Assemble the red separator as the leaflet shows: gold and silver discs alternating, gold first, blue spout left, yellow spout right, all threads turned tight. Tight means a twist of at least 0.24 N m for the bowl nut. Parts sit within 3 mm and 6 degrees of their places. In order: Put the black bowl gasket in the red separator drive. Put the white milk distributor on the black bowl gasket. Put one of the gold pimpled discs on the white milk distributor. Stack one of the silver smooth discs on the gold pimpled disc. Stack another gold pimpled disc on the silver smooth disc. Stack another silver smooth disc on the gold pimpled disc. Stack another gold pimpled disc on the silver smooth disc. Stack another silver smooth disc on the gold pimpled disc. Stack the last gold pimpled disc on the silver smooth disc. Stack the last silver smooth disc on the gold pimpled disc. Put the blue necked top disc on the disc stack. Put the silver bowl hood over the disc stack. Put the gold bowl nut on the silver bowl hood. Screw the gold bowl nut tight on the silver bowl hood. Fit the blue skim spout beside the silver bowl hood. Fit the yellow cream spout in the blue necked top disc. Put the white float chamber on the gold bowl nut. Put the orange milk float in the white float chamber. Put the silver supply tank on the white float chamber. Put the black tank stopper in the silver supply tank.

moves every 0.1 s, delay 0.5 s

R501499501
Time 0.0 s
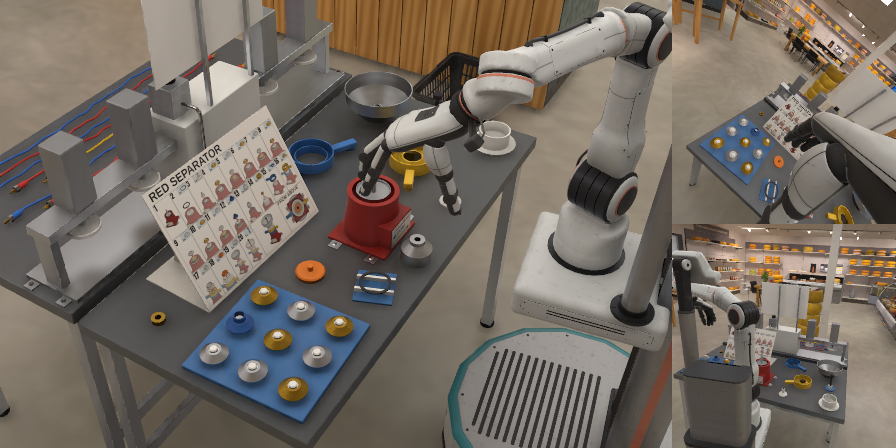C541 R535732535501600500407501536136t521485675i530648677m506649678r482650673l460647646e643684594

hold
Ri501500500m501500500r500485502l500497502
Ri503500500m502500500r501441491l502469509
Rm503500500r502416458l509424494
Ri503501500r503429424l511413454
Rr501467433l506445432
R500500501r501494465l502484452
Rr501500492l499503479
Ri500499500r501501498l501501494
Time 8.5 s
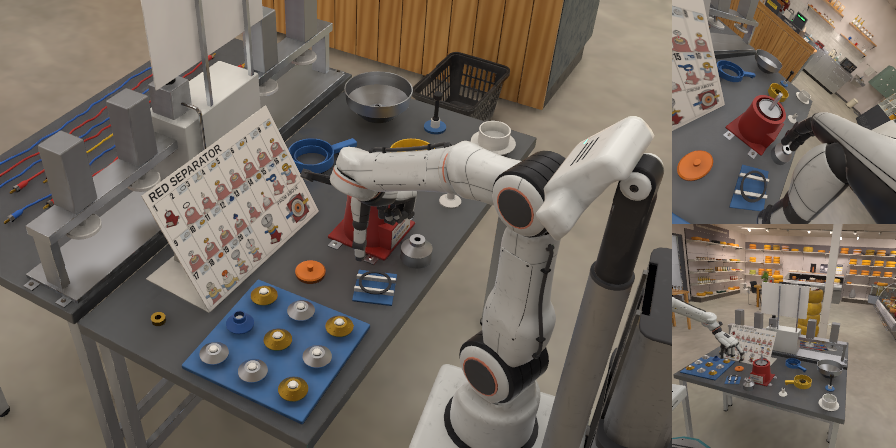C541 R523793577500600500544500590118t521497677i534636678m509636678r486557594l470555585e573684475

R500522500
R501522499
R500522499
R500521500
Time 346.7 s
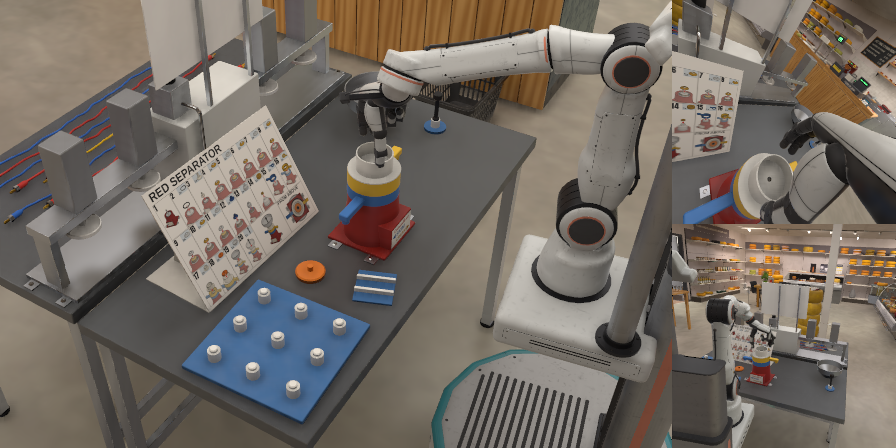C541 R523768628500600500481500598098t521506677i534626678m509626678r486557593l469556583e631684572

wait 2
R499497493500505500500t500506500i500494500m500494500
R498495485500512500500t500512500i500488500m500489500
R497494479500518500500t500512500i500487500m500488500
R496494475500521500500t500511500i500488500m500488500
R493495473500523500500t500510500i500488500m500488500
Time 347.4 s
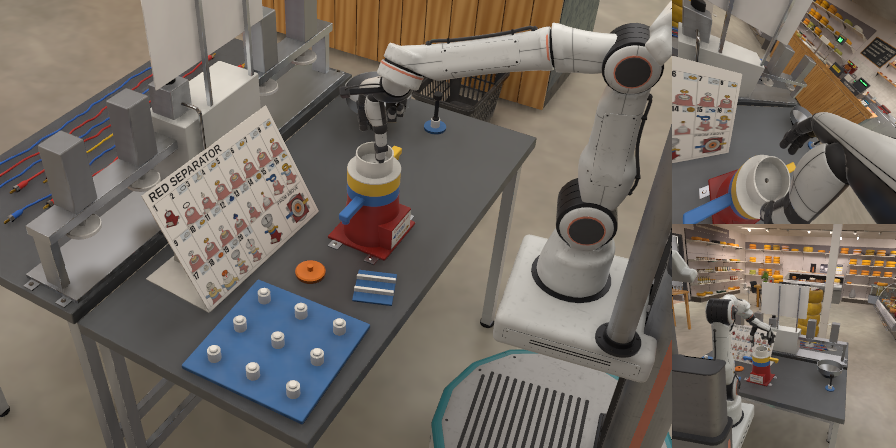C541 R523766628500600500481500598098t521506677i534626678m509626678r486557593l470556584e632684572

R492497474500523500500t500509500i500488500m500488500
R491499476499523500500t500509500i500488500m500488500
R490499478499523500500t500509500i500488500m500487500
R489501479499523499500t500510500i500489500m500489500
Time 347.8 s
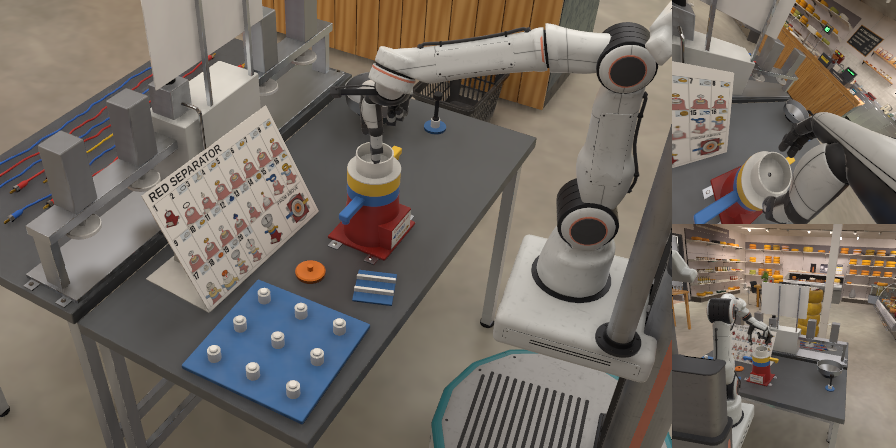C541 R522765623500600500497500600078t521516677i534616678m509616678r486557593l470556584e628684573

R488504479499523499500t500510500i499495500m500494500
R486507481499523500500t500502500m500499500
R485509482499523500500t500503499i499497499m500497499r500500499l500500499
R484514484499523500500t500501500i500499500m500499500r500500501l500499500
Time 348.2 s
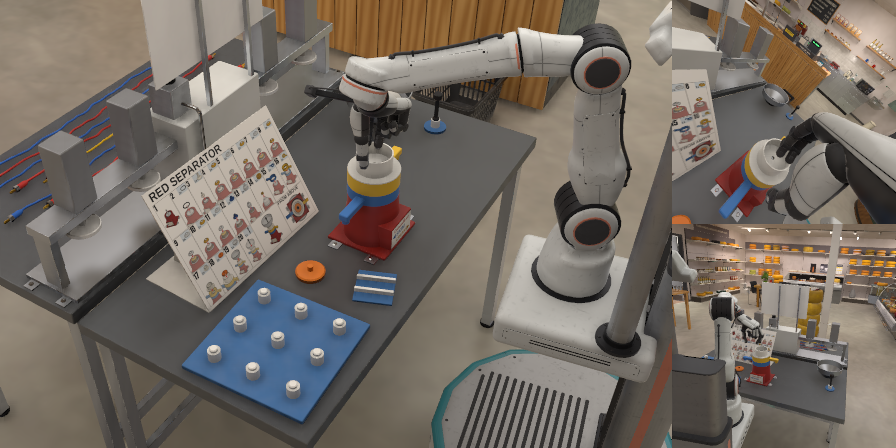C541 R519763612499600501532499595052t521527677i534601678m509601678r486557593l470556584e615685573

R483519486499523500500t500505500
R482524487499524501500r500500501
R480526488499524501500i500499500m500499500r500500499l501500500
R480529490499522501500t501506498i500496499m500497498r500500497l501501497
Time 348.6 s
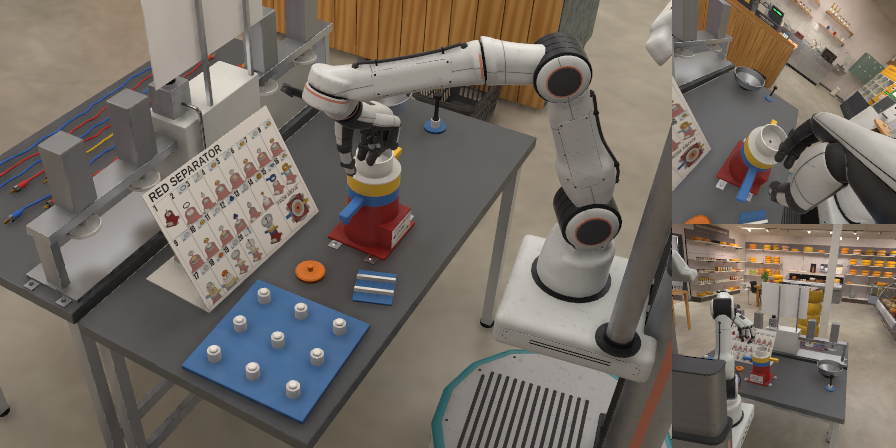C541 R513764603500600501563499578032t521538677i533592678m509591678r486557593l470556584e599690572

R480532492499521501500t500501500i501500500m500501500r500499500l500501500
R480533493499520501500i500501500m500501500r500500501l500500501
R481533495499519501500m500502501
R482533496499517501500
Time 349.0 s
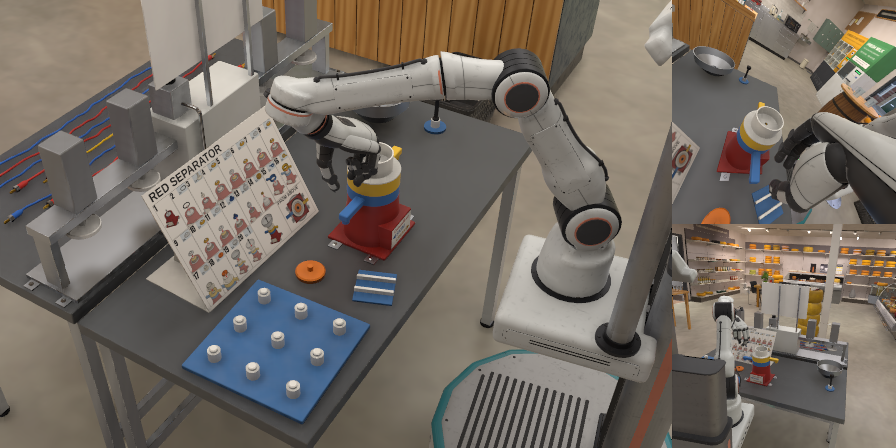C541 R506772596500600501586499551028t521541677i533591678m509590678r486557594l470555585e582698573

R483533497499515502500
R484535498499513502500
R487535499499511502500
R491536500500508502500
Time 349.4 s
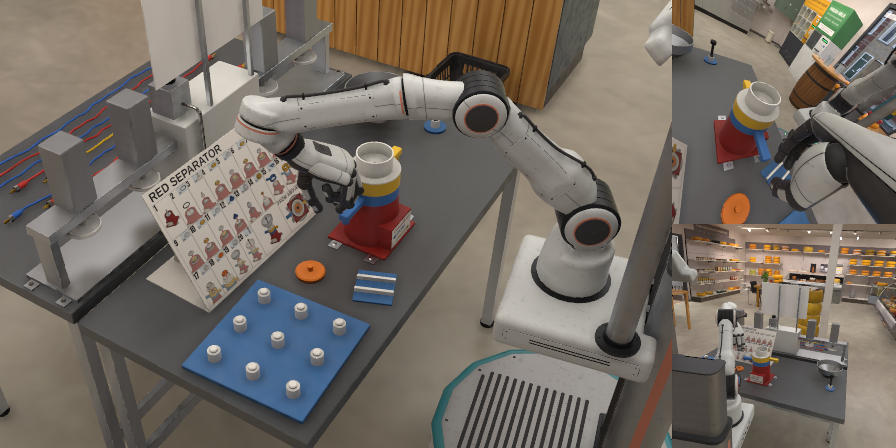C541 R496785592501600501598499521025t522544676i534589678m509590678r486557593l470556584e566711575

R495534500500504502500
R498527500499502501500
R500519501
R500510502
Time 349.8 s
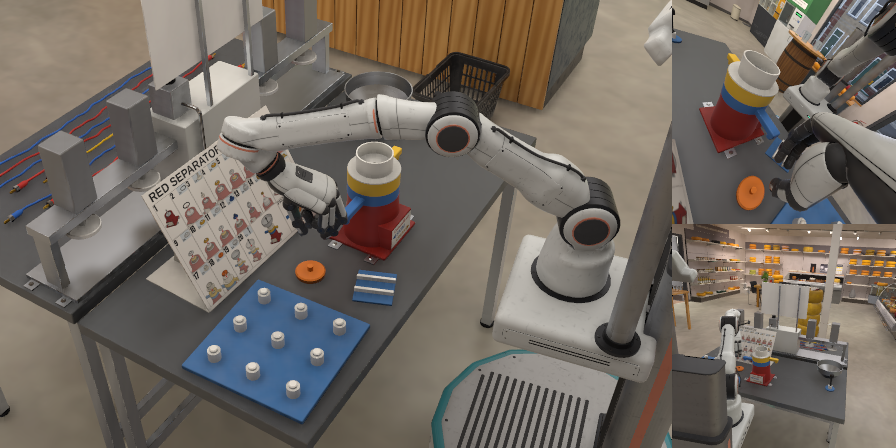C541 R488801590501600500600499497026t521543677i533590678m509590678r486557594l470555585e556724577

hold
hold
hold
hold
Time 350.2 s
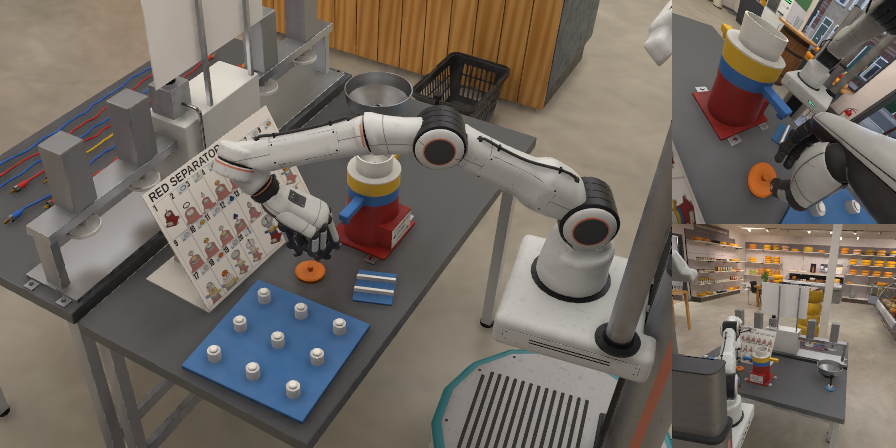C541 R485816590501600500599499488026t521543677i533590678m509590678r486557594l470555585e551732579

hold
hold
R502506503
R502512506
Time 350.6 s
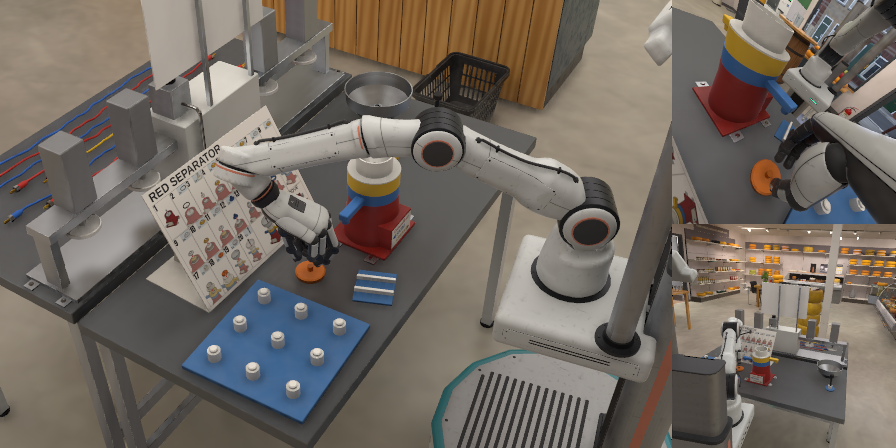C541 R485818590501600500599499488026t521543677i533590678m509590678r486557594l470555585e551732579

R502515506
R501513503
R501507501
hold
hold
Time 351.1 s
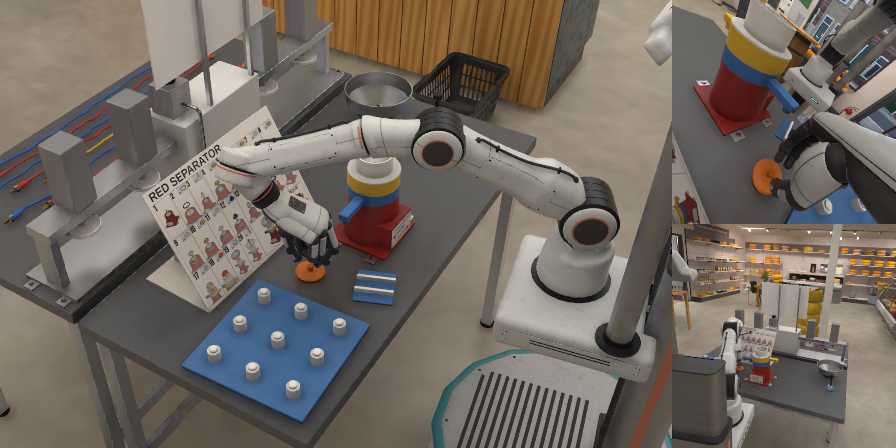C541 R485820591501600500599499488026t521543677i533590678m509590678r486557594l470555585e551732579

hold
R501500500
R501501500
R501502500
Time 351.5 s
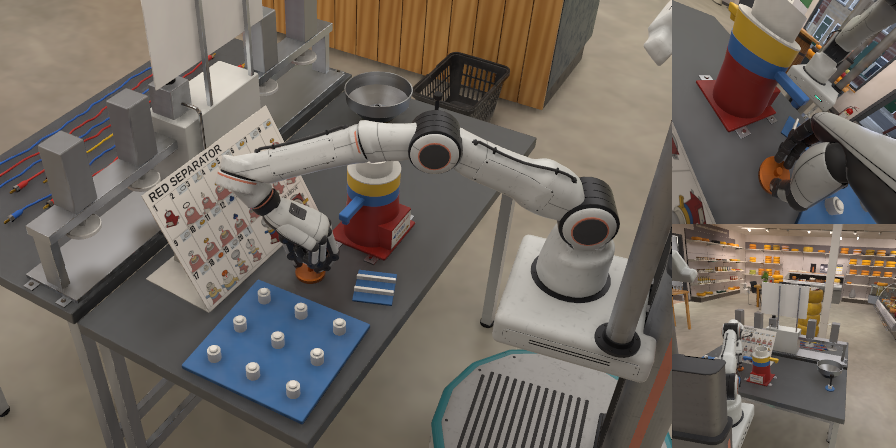C541 R485825592501600500599499488026t521543677i533590678m509590678r486557594l470555585e550735580

R501503501
R501503501
R502503500
R501499500
hold
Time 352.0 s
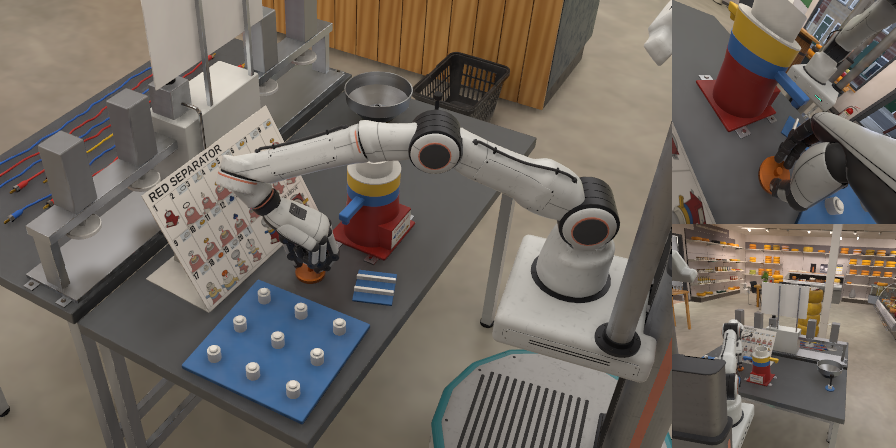C541 R485825592500600500599500488026t521543677i533590678m509590678r486557594l470555585e550735580

hold
hold
hold
hold
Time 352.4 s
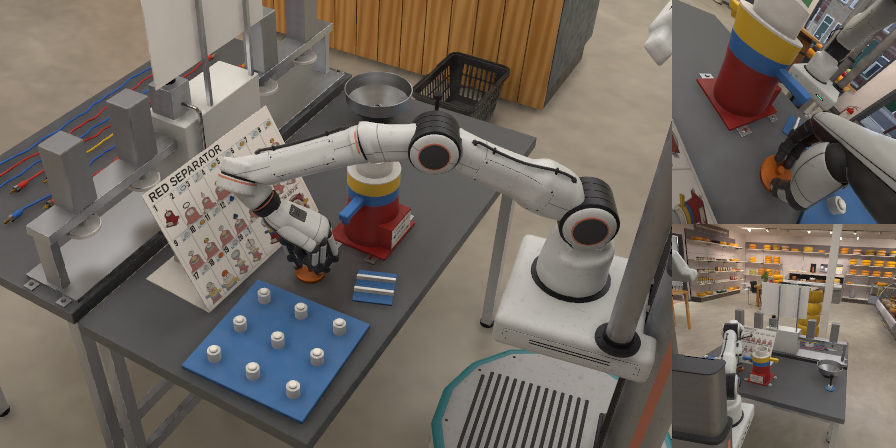C541 R485827592500600500599500488026t521543676i533590678m509590678r486557594l470555585e550735580

R502499500t500502500i500499500m500498500
Rt500505500i500496500m500495500
Rt500501500
Rt500499500i500496500m500495500
Ri500496500m500495500
Ri500496500m500495500
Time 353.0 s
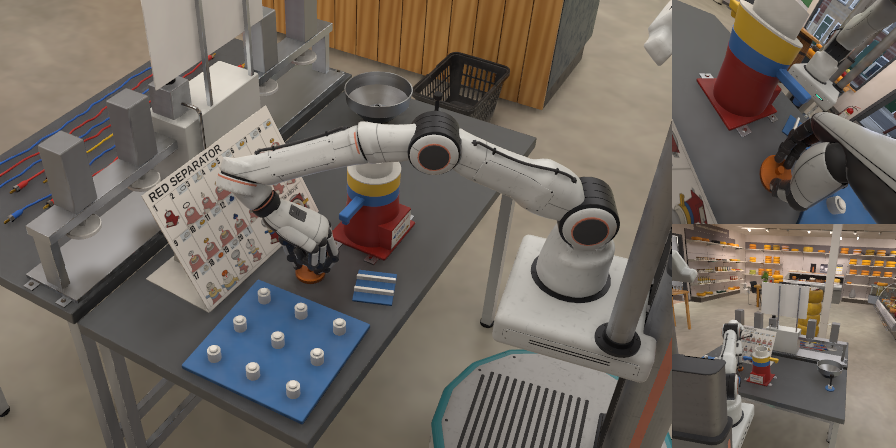C541 R485827592500600500599500488026t521543677i533590678m509590678r486557594l470555585e550735580

Ri500496500m500499500
Ri500495500
Ri500495500
Ri500495500
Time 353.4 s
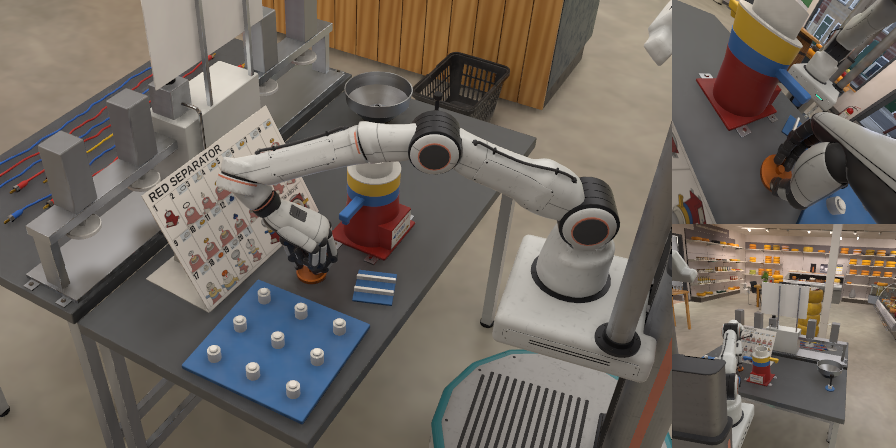C541 R485827592500600500599500488020t521544677i533586678m509585678r486557594l470555585e550735580

Rt500503499i500500499m500498499r500500499
Rt500505499i500500499m500497499r500501496l500501497
Rr500500496l501500496
Rr500500496l501501496
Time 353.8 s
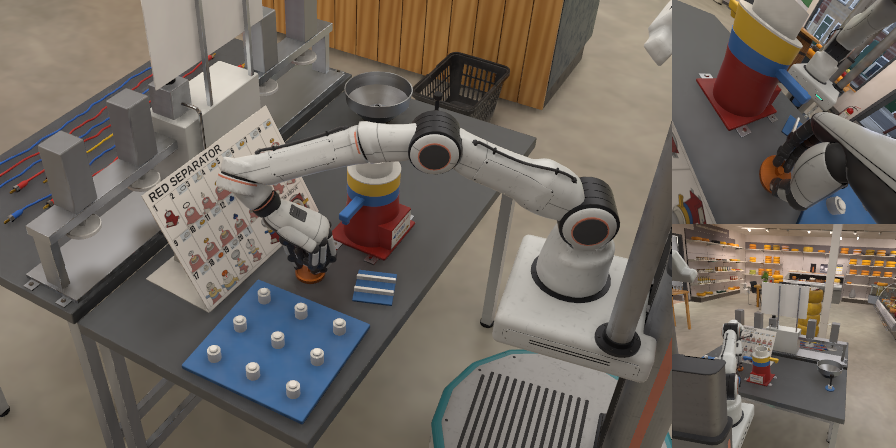C541 R485827592500600500599500488017t521543677i534581678m509583678r486557594l470555585e550735580

Rt500499501i500501501m500500501r500500503l500500502
Rt500502501i500497501m500496501r500500504
Rt500503501
Rt500505500i500494500m500494500
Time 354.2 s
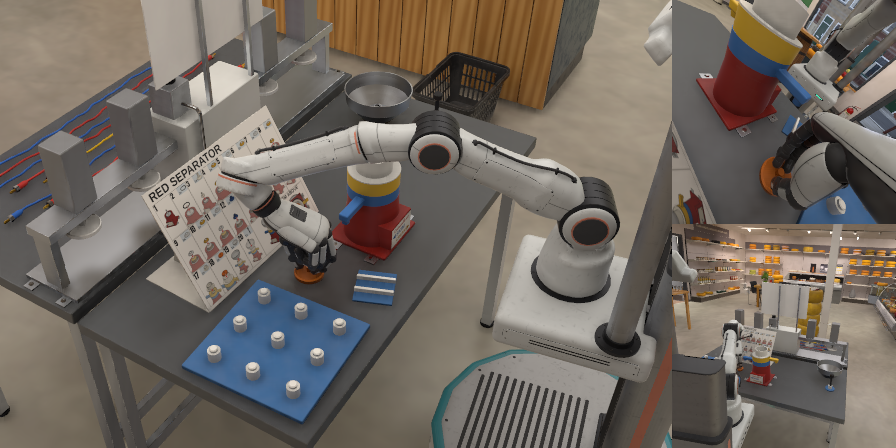C541 R485827592500600500599500488011t522547676i534579677m509581677r486558592l470556583e550735580

Rt500502499i500499499m500498499
Rt500505498i499498499m500497498r500500498l501500499
Rr500500496l501500497
Rr500500496l501501496
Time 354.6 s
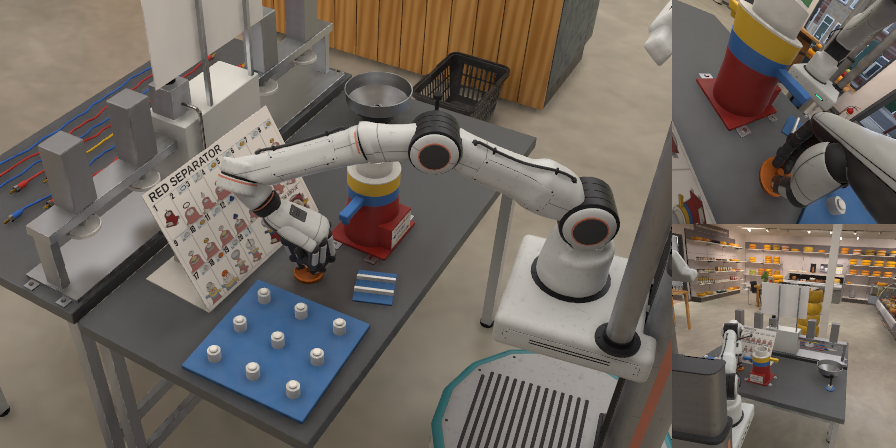C541 R485826592500600500599500488009t522548677i534578678m509579678r486557593l469556584e550735580

Rt500505499r500500496
Rr500501496l500501497
hold
R501495500
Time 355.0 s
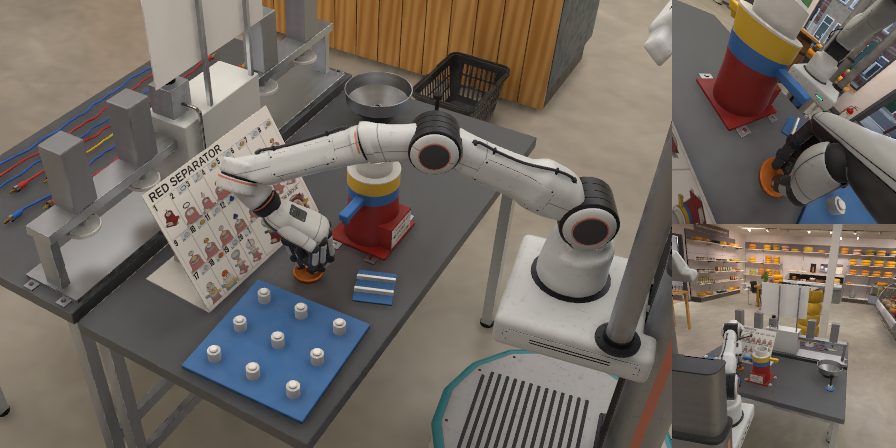C541 R485827592500600500599500488005t522549676i533575678m509577678r486557593l470556584e550735580

R502482501
R502467501500498500500r499501499l500500499
R503455503500496500500
R505450504500495500500
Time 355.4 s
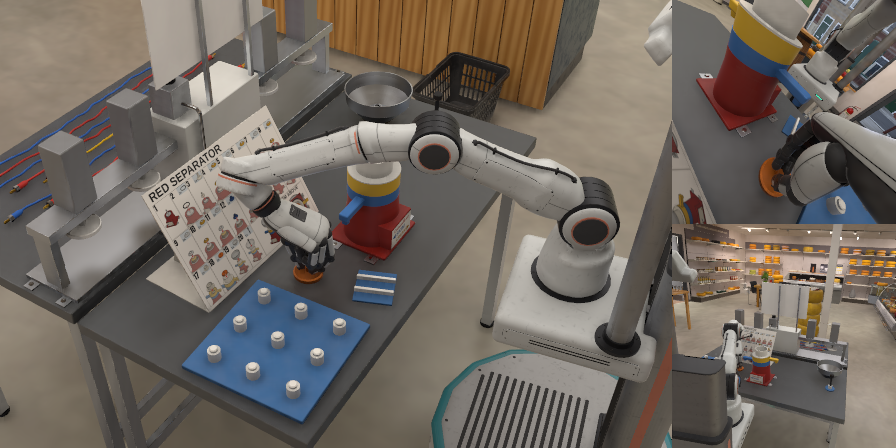C541 R485827592500600500599500488005t522550676i533575678m509577678r486558588l470557579e550735580

R508448506500492500500
R510448509500487499500
R513450512501482499500
R517451514501478499500
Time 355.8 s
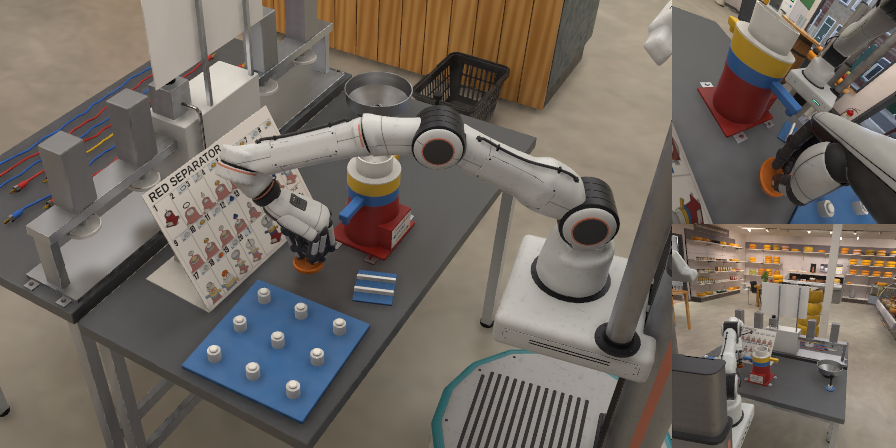C541 R485817592500600500600500490005t522550676i533575678m509577678r486558586l469557578e551732580

R521453517501475499500
R522455520501472498500
R524459521501470498500
R524464521501469498500
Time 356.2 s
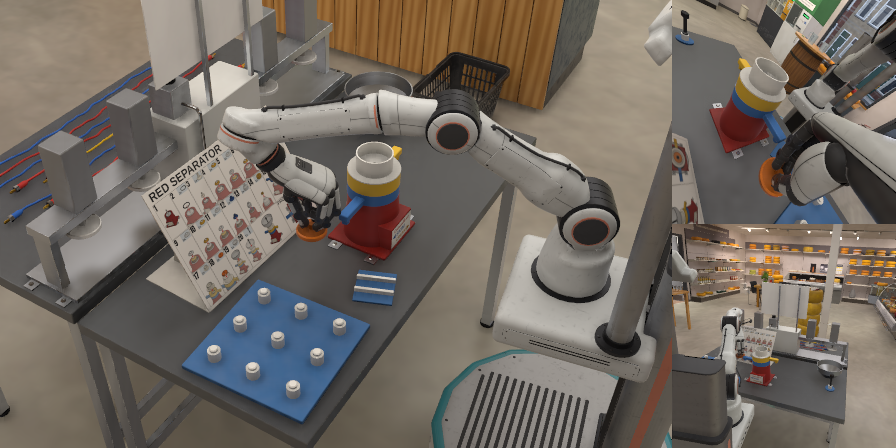C541 R488794595499600499600501507005t522550676i533575678m509577678r486559586l469557578e557722579

R524468521501468499500
R524473522502468499500
R524480521502469499500
R523486521501469499500
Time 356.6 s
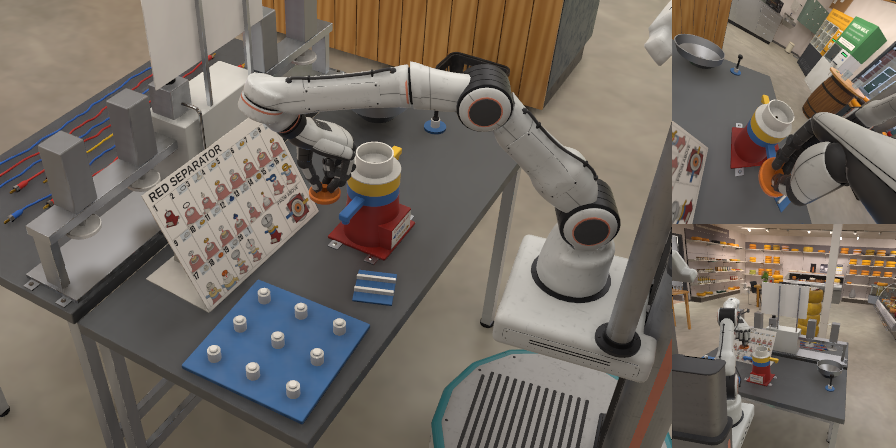C541 R497774603499600499589501545005t522550676i533575678m509577678r486559586l469557578e570707576

R523491522501469499500
R524494521501469500500
R524497521501469500500
R523500520501470500500
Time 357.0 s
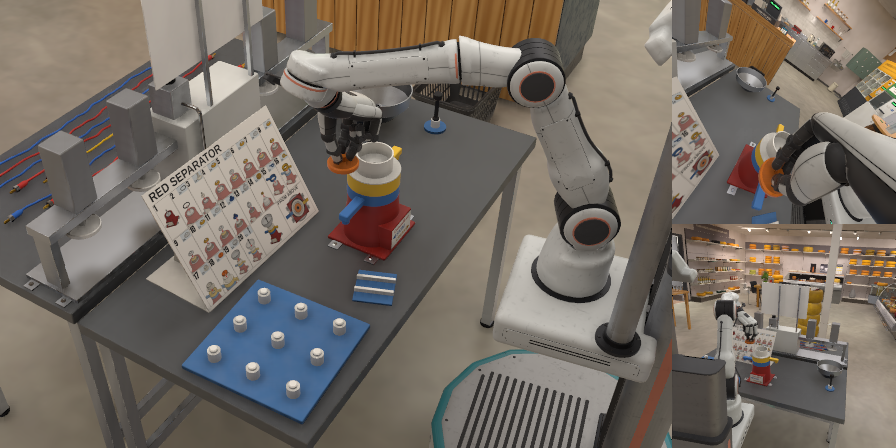C541 R507762612500600499558501581005t522550676i533575678m509577678r486559586l469557578e591693575

R519503516501476501500
R514504512501483501500
R507503506501491501500
hold
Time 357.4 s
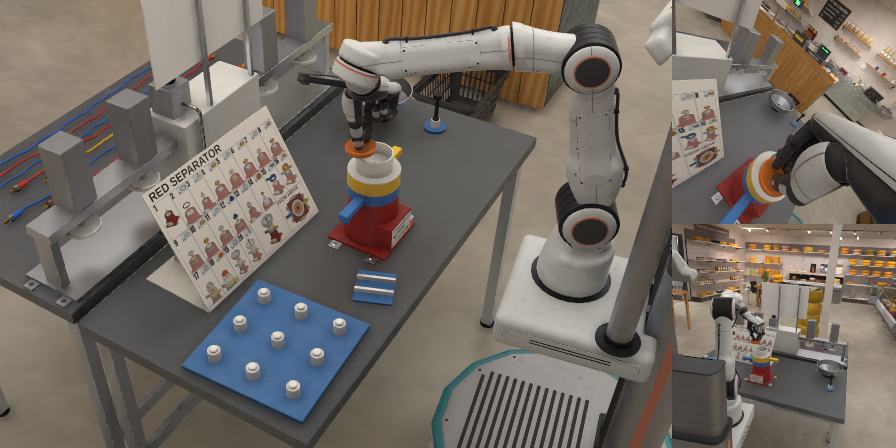C541 R516759621501600499514501599005t522550676i533575678m509577678r486559586l469557578e614686574

R501500500
hold
hold
hold
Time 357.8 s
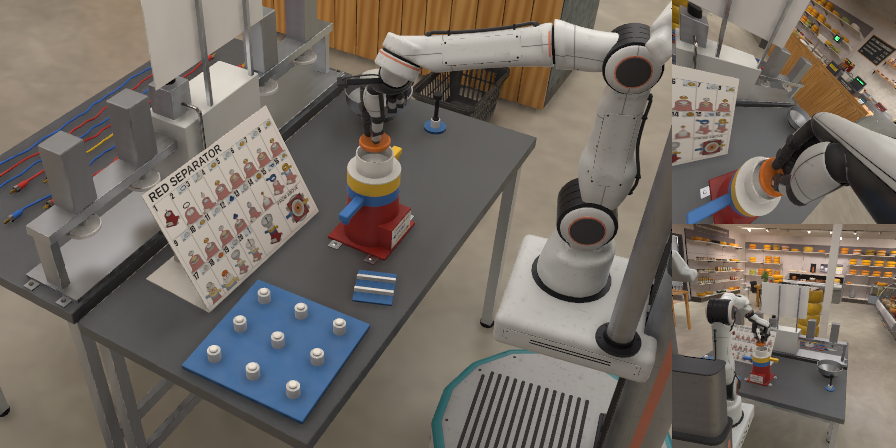C541 R523761627500600500482500598005t522550676i533575678m509577678r486559586l469557578e632684572

hold
R500508502
R500517504
R501522503
R501520501500500500500
R501516500t499505499i500499500m499496499l501500500
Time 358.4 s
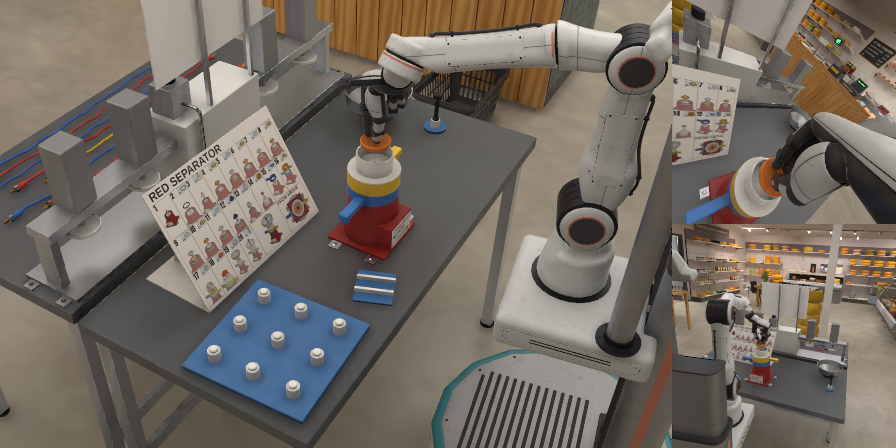C541 R523761627500600501481499598005t522550676i533575678m509577678r486559586l469557578e633684572

R501511500
R501508500
R501507500
hold
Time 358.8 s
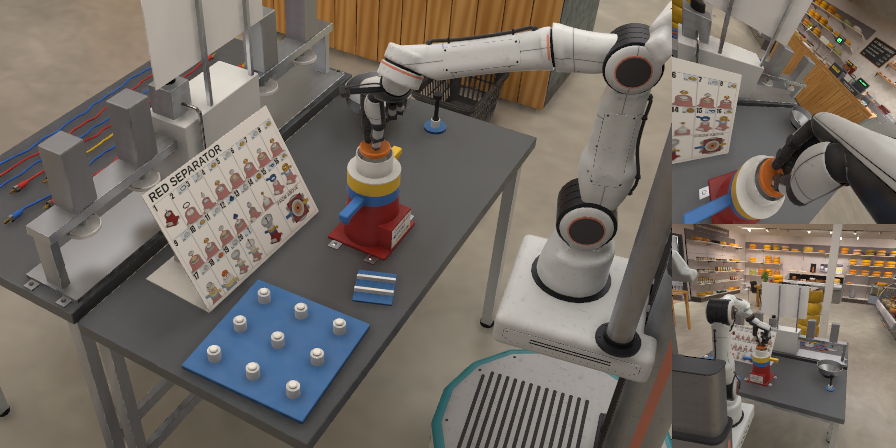C541 R523767628500600500482500598005t522550676i533575678m509577678r486559586l469557578e632684572

hold
hold
hold
Rt499502499m500498499
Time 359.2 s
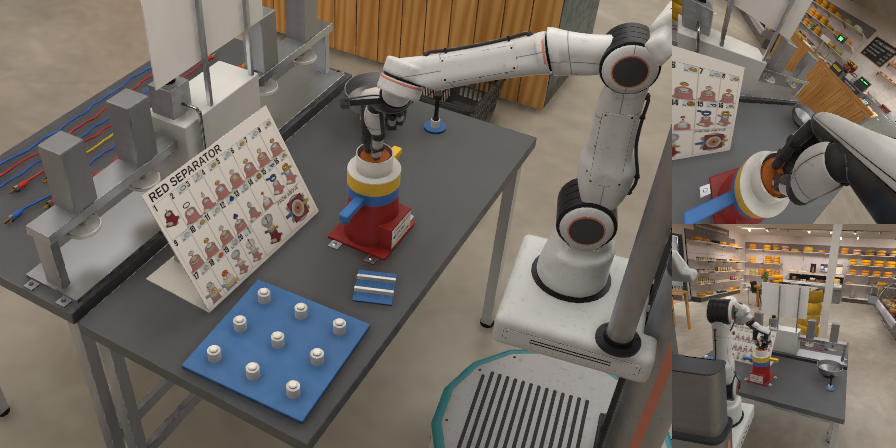C541 R523773628500600500482500598004t521550677i533575678m509577679r486559586l469557578e631684572

Rt500501500i500499500m500499500
R500497500t500499500i500501500m500501500
R500496500t500498500i500502500m500502500
R501495501t500498500i500503500m500503500
R501493501t500497500i500504500m500503500
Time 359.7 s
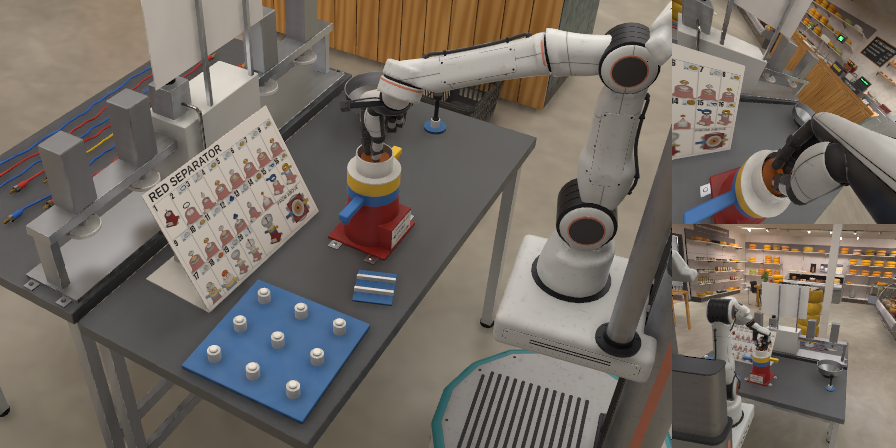C541 R523774628500600500482500598004t521550677i533575678m509577679r486559586l469557578e631684573

R501490500t500498500i500506500m500506500r500499502l500499502
R501488500t500501500i500506500m500504499r500498504l501498503
R501487500t500503500r500498504l501498504
R501487500r500500503l501499503
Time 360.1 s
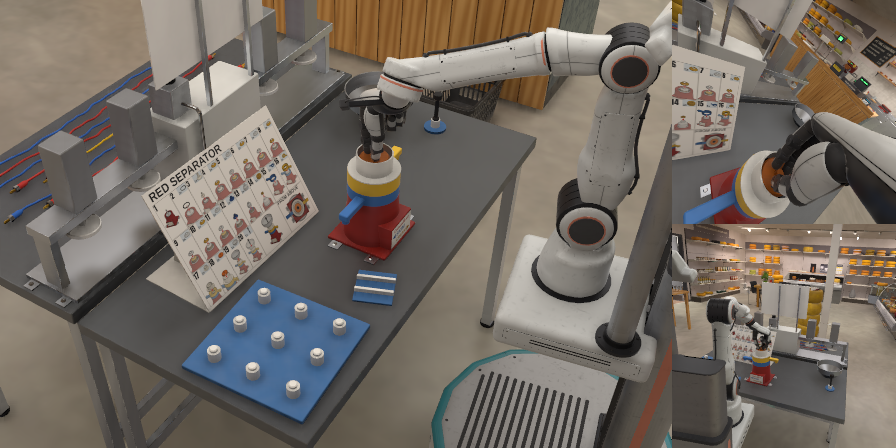C541 R523773628500600501482499598008t521548677i533576678m509578679r486559586l469557578e631684573

R501489500r500500503l500500503
R500492500r500500503
R500495500l500500502
Rl501500501
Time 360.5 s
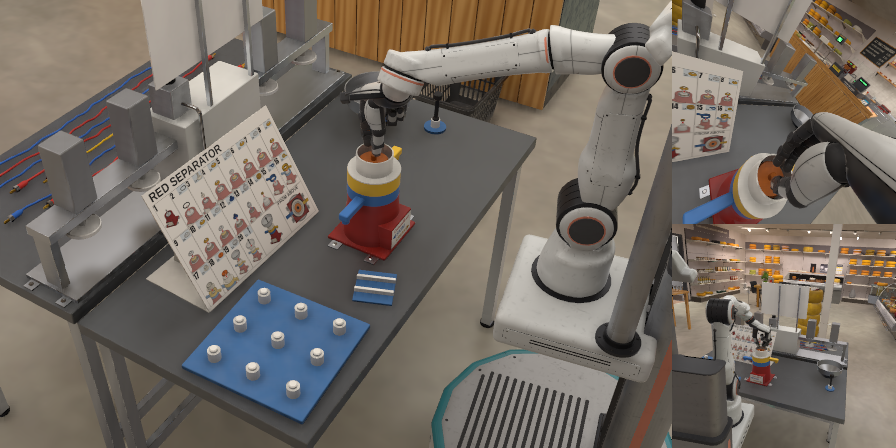C541 R523769628500600501482499598015t521547677i533583678m509584678r486557589l469556580e632684572

hold
hold
Rr500500501
hold
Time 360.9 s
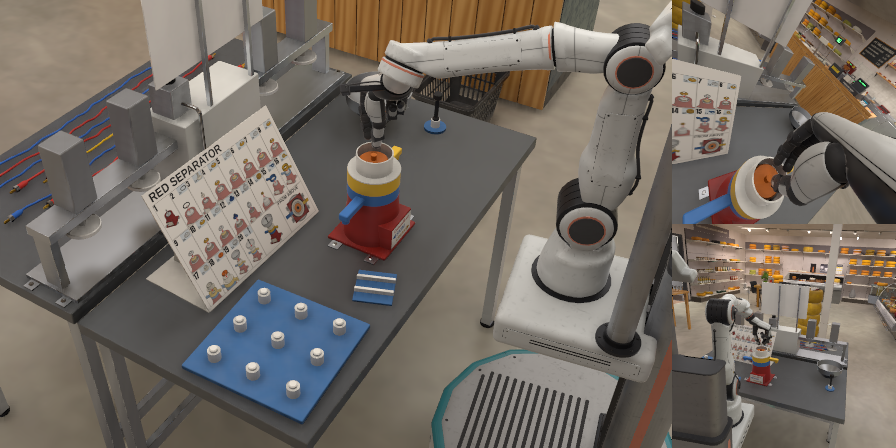C541 R523764628500600501481499598013t521549677i533584678m509584678r486557593l469555584e633684572

hold
R499500497
R497500494
hold
R500499499
R501499500
hold
R501501500
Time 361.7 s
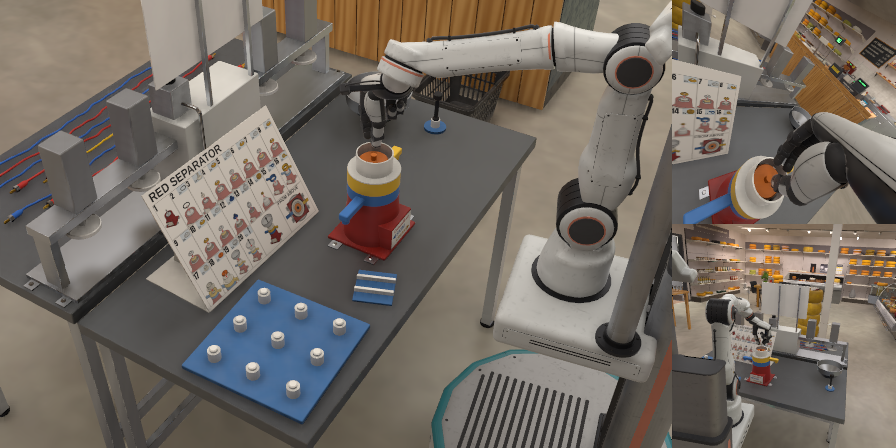C541 R523764628500600500482500598013t521549677i533584678m509584678r486557594l470555584e632684572

R501508500
R500515500
R500517501
R501516501
R501512500
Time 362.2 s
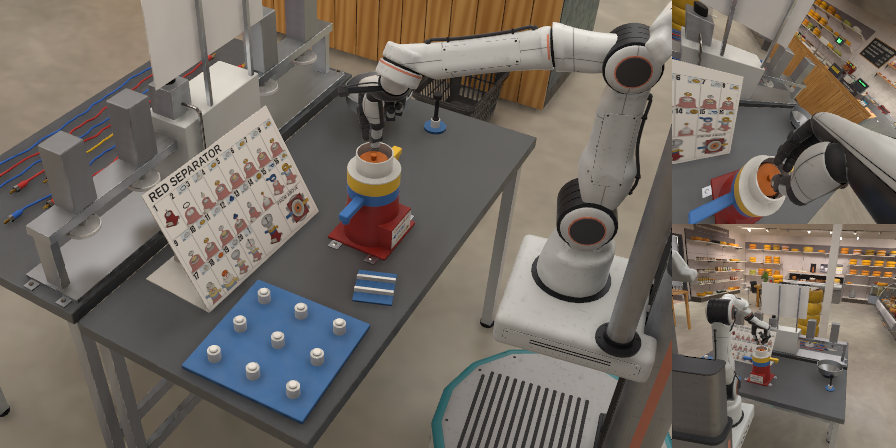C541 R522764626500600501481499598013t521549677i533584678m509584678r486557594l470555584e632684572

R501508500
R501504500
hold
hold
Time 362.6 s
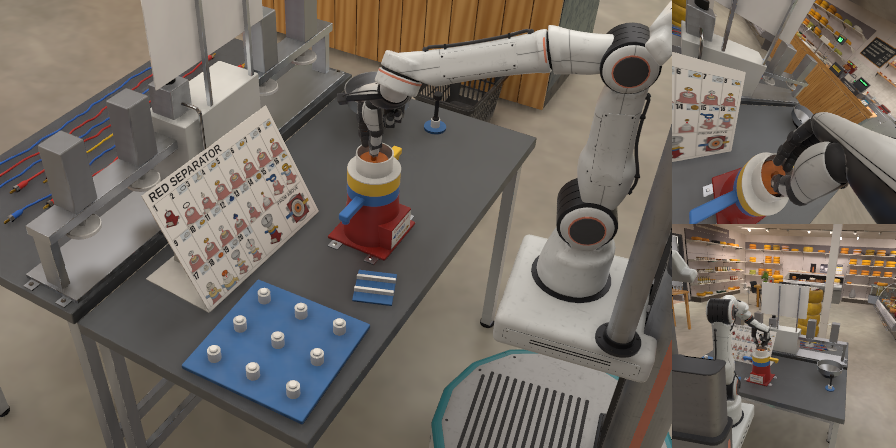C541 R522770627500600500481500598013t521549677i533584678m509584678r486557594l470555584e631684573

hold
Rt500504500i500497500m500497500
Rt500506500i500494500m500495500
Rt500506500
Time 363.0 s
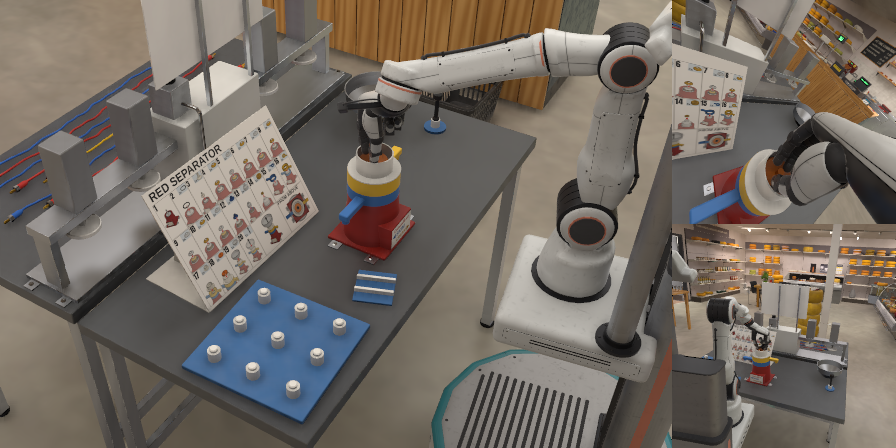C541 R522774627500600500482500598013t521549677i533584678m509584678r486557594l470555584e630684573

Rt500506500i500494500m500501500
Rt500505500i500494500
Rt500502499i500499499m500497499r500501499
Rt500501499i500500499r500501497l500501498
Rt500503499i500499499m500493499r500500496l500501497
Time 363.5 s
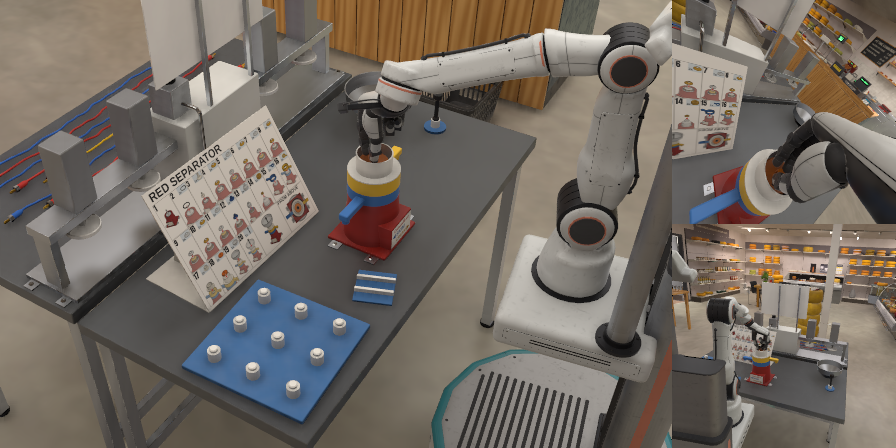C541 R522774627500600501482499598006t521553677i533580678m509581678r486557594l470555584e630684573

Rr500500496l501501496
Rm500496499r500501497l501500497
Rr500501497
Rl500500499
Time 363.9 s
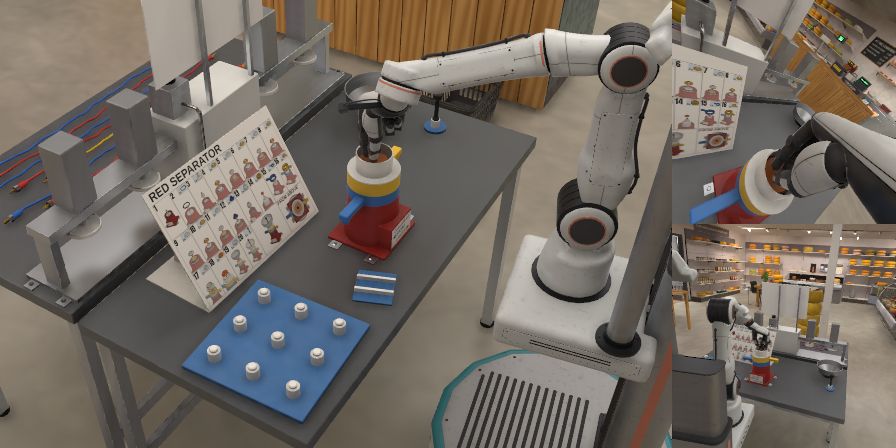C541 R522774626500600500482499598000t522557677i533574678m509582678r486557593l470555584e630684573

R501500501
R502500502
R503500503
R503501503
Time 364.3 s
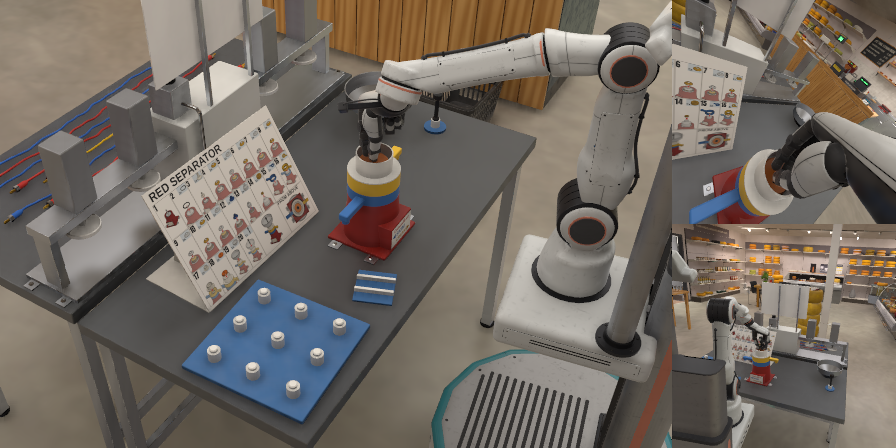C541 R522774627500600501482499598000t522557677i534574677m509580679r486558588l470556580e630684573

hold
hold
hold
R501500500t500502499m500498499
R501499500t500499500m500499500
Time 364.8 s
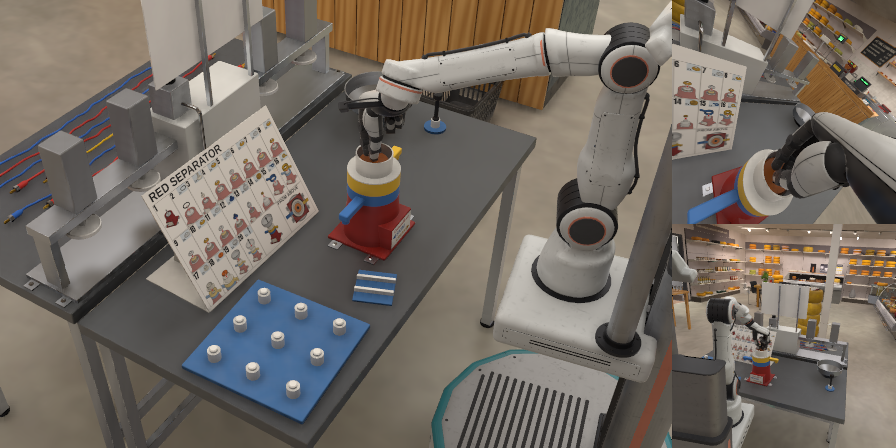C541 R523774627500600500482500598000t522557677i534574677m509579679r486558588l470556579e630684573

Ri500501500m500501500
R500497500t500498500i500502500m500502500
R500494500t500497500i500503500m500503500
R501492500t500495500i500506500m500504500r500500501l500500501
R501490500t499494500i500508501m500504500r500500503l500500502
R501489500t499496500m500502500
R501488501r500500503l500500502
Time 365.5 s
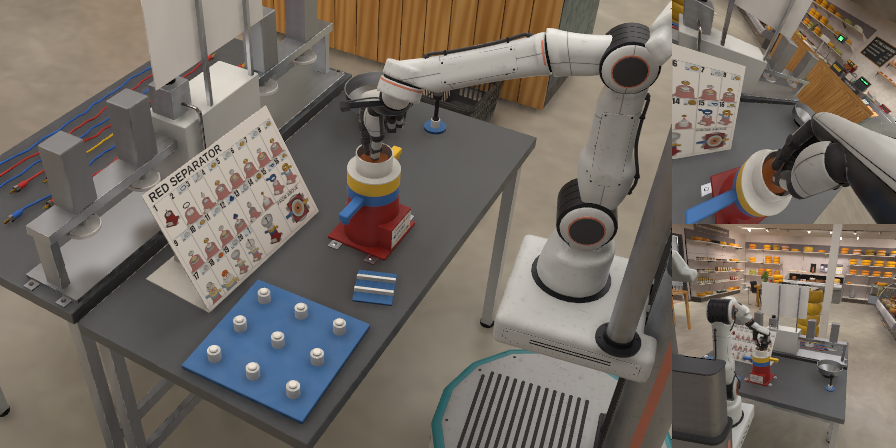C541 R523774628500600500482500598000t522556677i534574677m509579679r486558588l470556579e631684573

R501487501r500500503l500500502
R500488500l501500502
R500491500r500499502
Rl501499501
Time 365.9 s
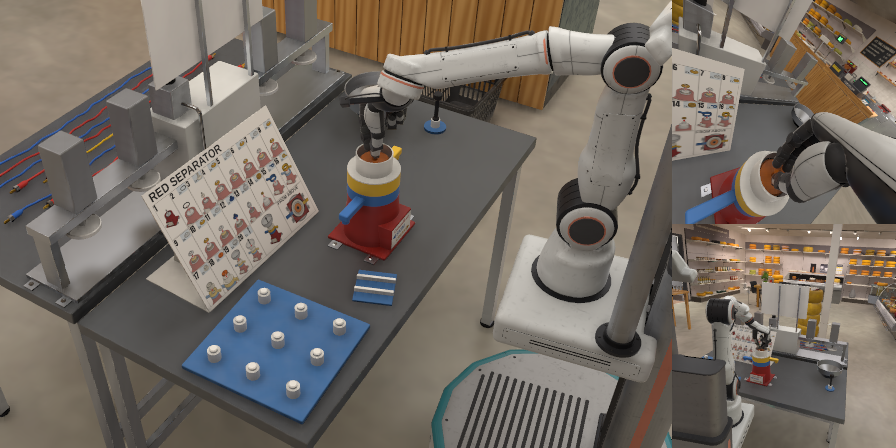C541 R523770627500600501482499598009t522551677i533580677m509584678r486558589l469556580e632684572

Rl500499501
hold
hold
hold
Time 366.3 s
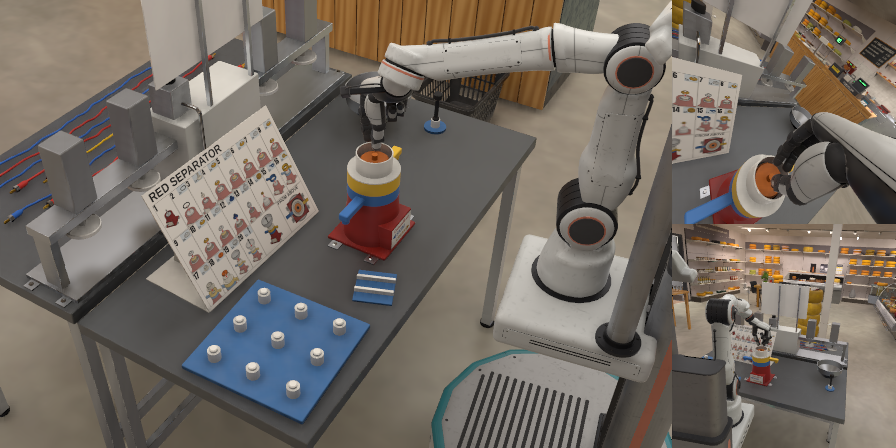C541 R523765628500600501482499598013t521549677i533583678m509584679r486558592l469556583e633684572

R501499500
hold
hold
hold
R500500499
R500500497
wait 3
R501507500
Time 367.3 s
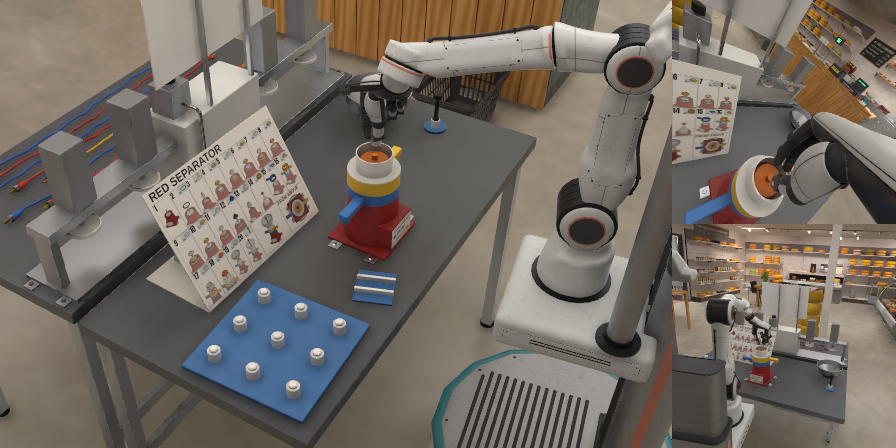C541 R523764628500600501481499598013t521549677i533583678m509584679r486557594l469555584e633684572

R501515500
R501519500
R501517500
R500512501
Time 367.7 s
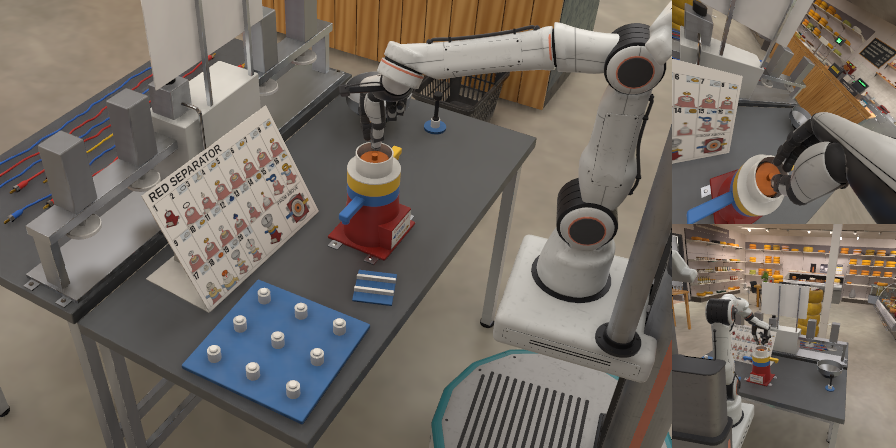C541 R523764627500600501481499598013t521549677i533583678m509584679r486557594l469555584e633684572

R501509501
R501504500
hold
hold
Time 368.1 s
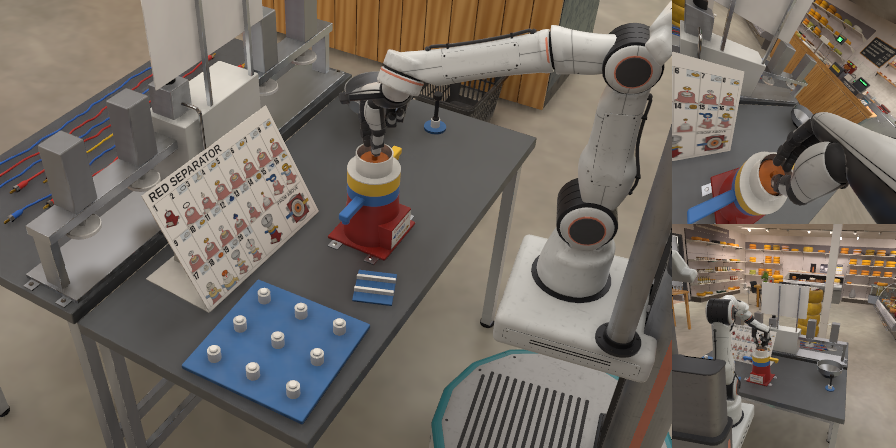C541 R523770627500600500482500598013t521549677i533583678m509584679r486557594l469555584e632684572

hold
Rt500506500i500494500m500494500
hold
Rt500506499i500494499m500493499
